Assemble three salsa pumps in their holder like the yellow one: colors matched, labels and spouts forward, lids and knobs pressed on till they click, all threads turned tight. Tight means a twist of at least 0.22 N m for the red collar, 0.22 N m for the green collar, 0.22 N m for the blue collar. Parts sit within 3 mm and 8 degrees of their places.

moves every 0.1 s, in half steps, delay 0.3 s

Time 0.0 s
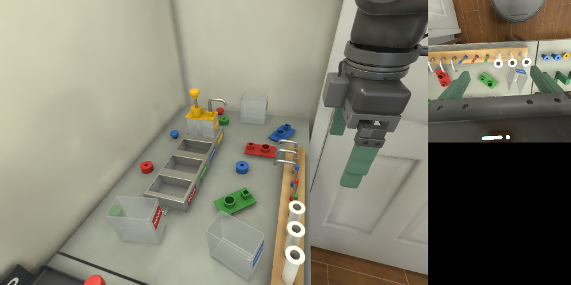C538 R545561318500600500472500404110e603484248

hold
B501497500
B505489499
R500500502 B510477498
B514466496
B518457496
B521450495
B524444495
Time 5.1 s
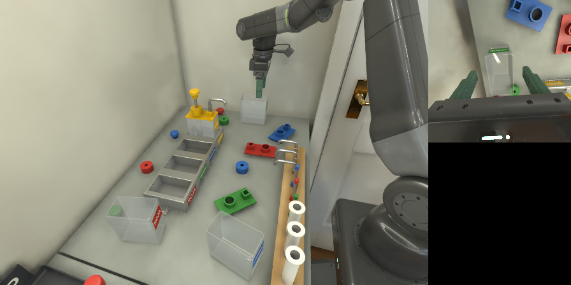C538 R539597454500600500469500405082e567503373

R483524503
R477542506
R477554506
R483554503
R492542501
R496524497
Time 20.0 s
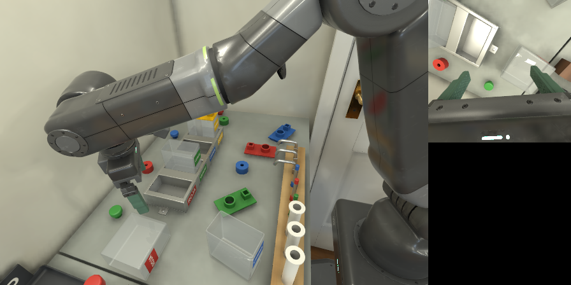C538 R452598336505599512537510408110e534504317

R492508466503464492500
R490510466503464492500
R490510466504464491500
R492510464504464491500
R492512466504466491500
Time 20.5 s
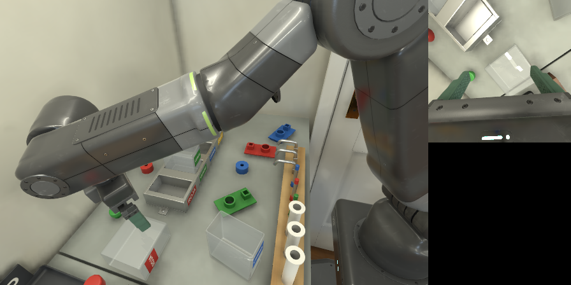C538 R449600327507598518564509424110e530507311

R492512466504466491500
R492520466504464489500
R494528466504466489500
R494534475501474492500
R499536486501484494500
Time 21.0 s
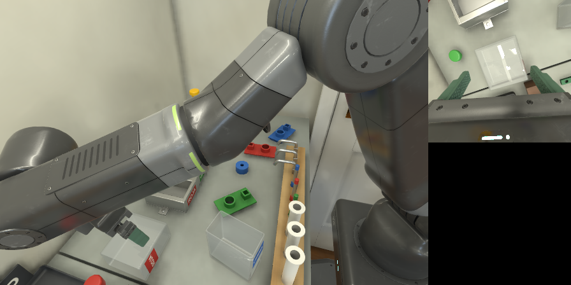C538 R446605316509596525588504452110e526512304

R501526494500492498500
hold
hold
hold
R502510502
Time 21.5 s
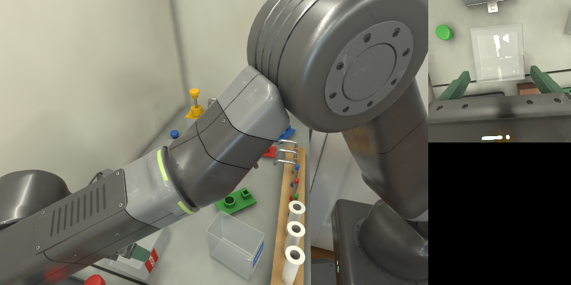C538 R445612312510596527594500465110e522516301

R502520502
R502526502
R502524502
R502522502
R502522500
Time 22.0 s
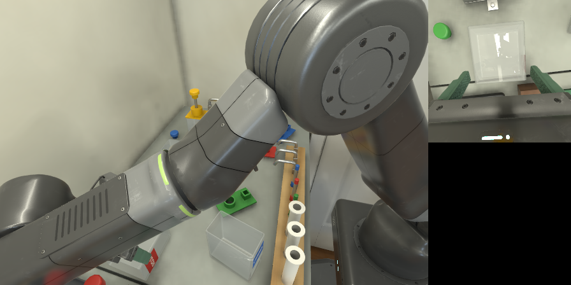C538 R445616312510596527594500465110e521518301

R504520501
R504518501
R502510500
R502504500
hold
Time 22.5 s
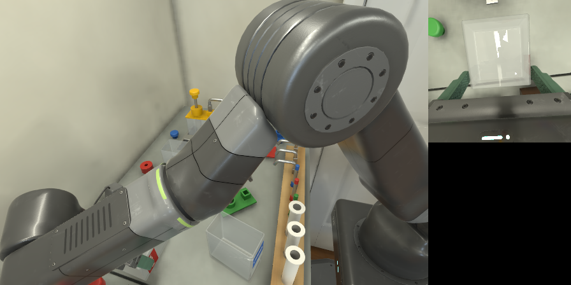C538 R445621312510596527594500465110e519520300

hold
R502498502500500500480
hold
hold
hold
hold
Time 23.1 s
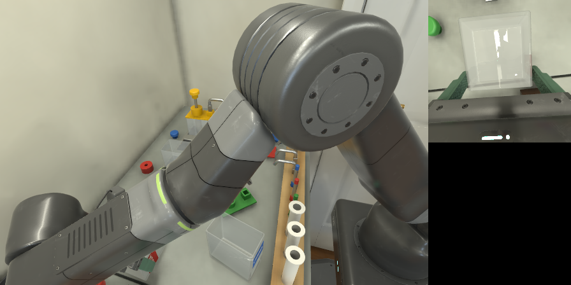C538 R445623312510596527594500465110e518520300

hold
R502494500
R504482501495502503500
R506468503490502508500
R509462508483504515500
R509460506478506520500
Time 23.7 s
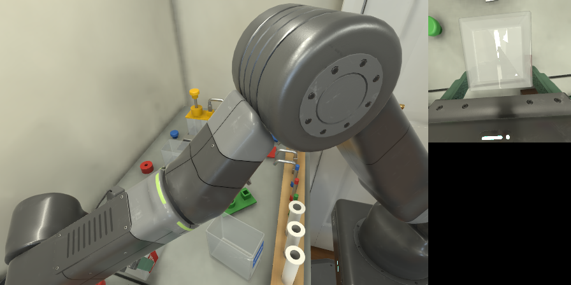C538 R445622312510596526593500464103e519519301

R509462506473508524500
R509466508471508523500
R511470508472506521500
R511472508472506521500
R511472506472508521500
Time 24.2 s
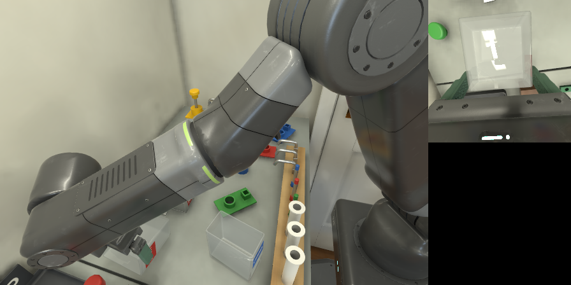C538 R446613313494600508591508459103e531507308

R511474506472508521500
R509478508470506521500
R511482508470506519500
R511482508470506519500
R511484506470506519500
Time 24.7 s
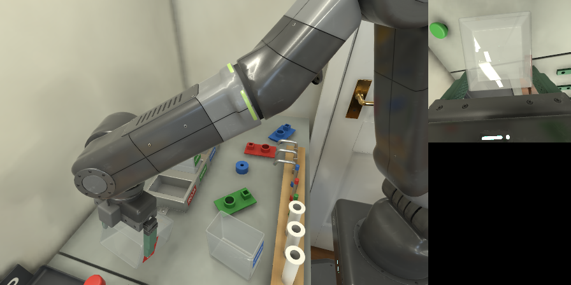C538 R449606315472594480585515449103e542499316

R511486508468506519500
R513490508468506519500
R513492508468506519500
R511492506469504517500
R511496506469504517500
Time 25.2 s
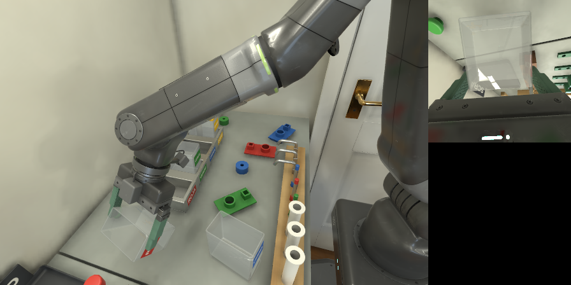C538 R451603317455578458579514440103e547496324

R513498508468504519500
R513502508466504518500
R513504508467502516500
R513508508469502517500
R513508508469502517500
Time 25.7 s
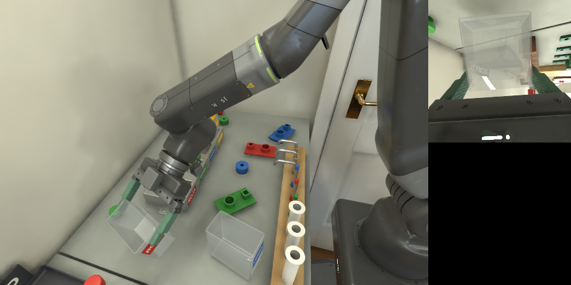C538 R454603319441554440574508434103e545498334

R511508508476502512500
R507506505482500509500
R506502501
hold
R502498498500500500500
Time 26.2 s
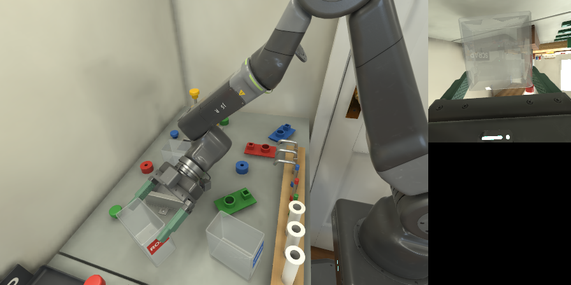C538 R456605321435531431573501432103e538505344

hold
hold
R502504498
R502510498
R502512500
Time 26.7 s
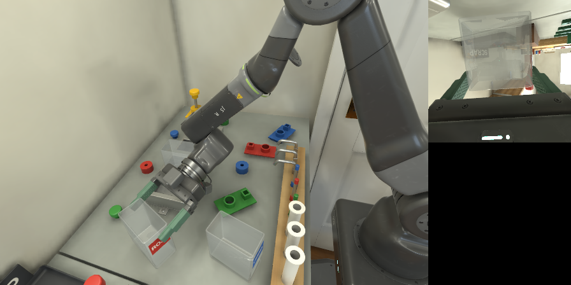C538 R456605321435529430573500432103e537505345

R502510500
hold
hold
hold
R502500500500500500510
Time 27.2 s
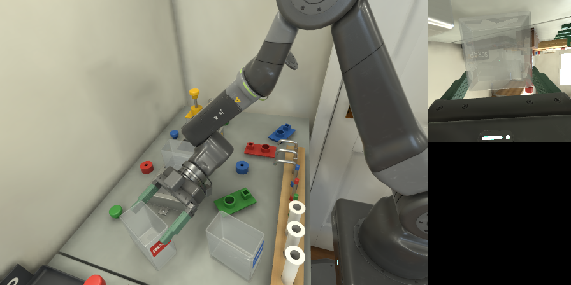C538 R456608321435529430573500432103e536507346

hold
hold
hold
hold
R502498498
R502486498
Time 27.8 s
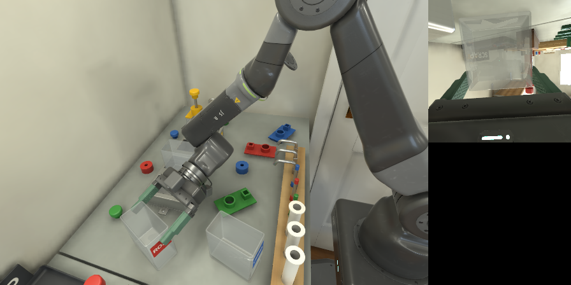C538 R456608322435530430573500432110e535507346

R502466498
R502452498
R502446498500502500500
R500452498499508492500
R500468498501514484500
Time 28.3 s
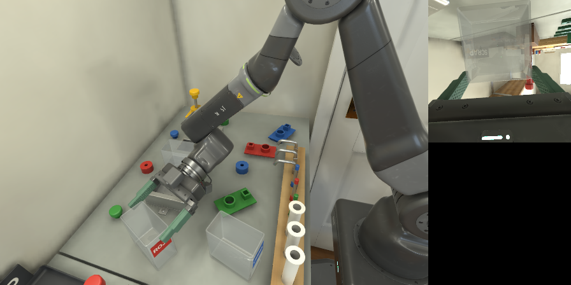C538 R456601321434530430573500431110e540503344

R498482498502520478500
R498490498501526474500
R500490498501528472500
R500492498503526472500
R500494498503526472500
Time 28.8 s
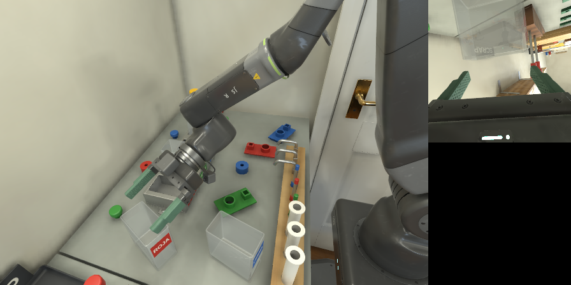C538 R456595321431540440561490422110e550496336

R502494498501526472500
R502494498501528472472
R502494498501528472500
R503496496501528472500
R502498498501528472500
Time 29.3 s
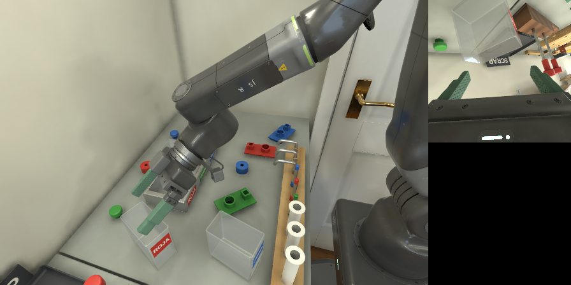C538 R456593321431559458536478409110e560491327

R502498498501528474500
R504498499501528474500
R504500499503528472500
R504502499503528472500
R507504497501528472500
